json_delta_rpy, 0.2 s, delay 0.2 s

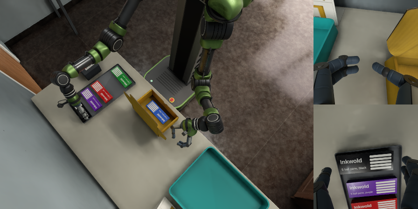R 771 -93 848, 14 -3 -99, -8 -100 2, 126, tips 0 -87 138, 12 86 139, -12 86 139. L 514 438 902, 72 -2 -69, -2 -100 1, 26, tips 0 22 130, 12 -21 130, -12 -22 130. Base. Camera 708 470 1943, -24 -22 -94, -72 70 2

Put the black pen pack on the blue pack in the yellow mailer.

{"right": {"position": {"x": -0.2, "y": -4.2, "z": -4.1}}}
